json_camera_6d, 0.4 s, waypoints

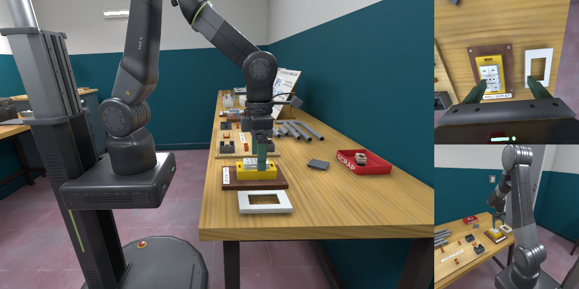R 110 35 579, 5 93 36, -2 36 -93, 90. Base. Camera 1128, -4 -93 -35
{"arm": {"position": [0.110, 0.035, 0.579], "rotation": [0.999, -0.039, -0.037, -0.021, 0.357, -0.934], "gripper": 0.090}, "base": [0.000, 0.000, 0.000]}

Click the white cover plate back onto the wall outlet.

{"arm": {"position": [0.109, 0.078, 0.511], "rotation": [0.999, -0.038, -0.037, -0.021, 0.355, -0.935], "gripper": 0.090}, "base": [0.000, 0.000, 0.000]}
